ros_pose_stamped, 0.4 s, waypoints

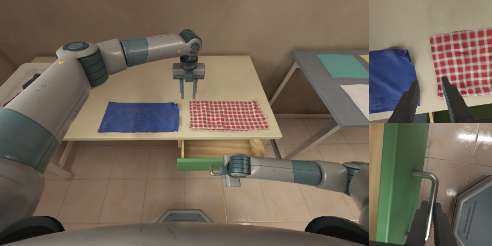R 377 -196 699, 19 0 -98, -98 -1 -19, 12. L 679 -18 941, 0 0 -100, 0 -100 0, 43. Base. Head 0 55. Camera 131 -2 1502, 57 0 -82, 0 -100 0
right_pose: {position: {x: 0.3772, y: -0.1956, z: 0.6986}, orientation: {x: -0.709, y: 0.699, z: -0.066, w: 0.066}}
right_gripper: {position: 0.0118}
left_pose: {position: {x: 0.6794, y: -0.0178, z: 0.9406}, orientation: {x: 1.000, y: -0.001, z: -0.002, w: 0.001}}
left_gripper: {position: 0.0425}
base: {forward: 0.0000, left: 0.0000, turn_left: 0.000}
head: {pan: 0.001, tilt: 0.959}

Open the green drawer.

right_pose: {position: {x: 0.2873, y: -0.1960, z: 0.7011}, orientation: {x: -0.708, y: 0.704, z: -0.031, w: 0.038}}
right_gripper: {position: 0.0000}
left_pose: {position: {x: 0.6788, y: -0.0178, z: 0.9410}, orientation: {x: 1.000, y: -0.001, z: -0.002, w: 0.001}}
head: {pan: 0.004, tilt: 0.958}
